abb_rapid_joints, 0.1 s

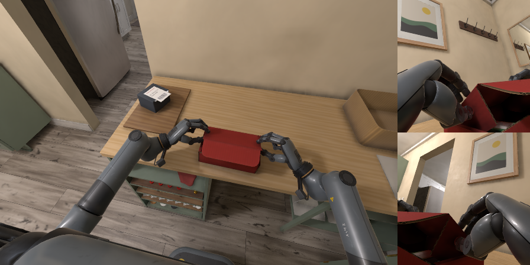R joints -7 27 -2 106 123 -43 -64, 523 -133 904, 35 84 -41, 58 15 80, 13, tips 16 34 122, 25 63 124, 6 63 124, -13 42 58. L joints -3 26 -8 107 118 -40 -62, 529 80 909, 31 -85 -42, -56 20 -81, 16, tips 16 -31 123, 25 -64 125, 6 -63 124, -13 -41 61. Torso joints 658. Base. Head 12 50. Camera 125 16 1408, 63 13 -77, 21 -98 0
T_ROB_R: MoveAbsJ [-7.4,27.0,-1.8,106.0,123.3,-43.3,-64.3], vmax, fine, tool0;
T_ROB_R: g_MoveTo 12.6;
T_ROB_R: Set_thumb [16.4,33.8,122.3];
T_ROB_R: Set_index [25.0,62.9,124.1];
T_ROB_R: Set_middle [5.6,62.9,124.0];
T_ROB_R: Set_ring [-13.5,42.2,57.8];
T_ROB_L: MoveAbsJ [-3.3,25.5,-8.0,106.6,118.3,-40.2,-62.0], vmax, fine, tool0;
T_ROB_L: g_MoveTo 16.0;
T_ROB_L: Set_thumb [16.1,-31.1,123.0];
T_ROB_L: Set_index [25.0,-63.8,124.7];
T_ROB_L: Set_middle [5.6,-63.4,124.2];
T_ROB_L: Set_ring [-13.3,-41.3,60.8];
Set_torso [657.6];
Set_base [0.0,0.0,0.0];
Set_head [11.9,50.0];

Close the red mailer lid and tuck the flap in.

T_ROB_R: MoveAbsJ [-5.1,34.8,-5.0,108.9,121.3,-36.5,-51.2], vmax, fine, tool0;
T_ROB_R: g_MoveTo 11.9;
T_ROB_R: Set_thumb [16.7,35.0,122.1];
T_ROB_R: Set_index [25.0,64.5,124.2];
T_ROB_R: Set_middle [5.6,64.3,123.9];
T_ROB_R: Set_ring [-13.5,41.1,57.1];
T_ROB_L: MoveAbsJ [-0.4,32.7,-11.4,109.3,115.9,-33.6,-48.4], vmax, fine, tool0;
T_ROB_L: g_MoveTo 27.8;
T_ROB_L: Set_thumb [17.0,-22.4,123.5];
T_ROB_L: Set_index [25.6,-71.5,124.7];
T_ROB_L: Set_middle [5.6,-71.1,124.2];
T_ROB_L: Set_ring [-13.3,-40.2,65.9];
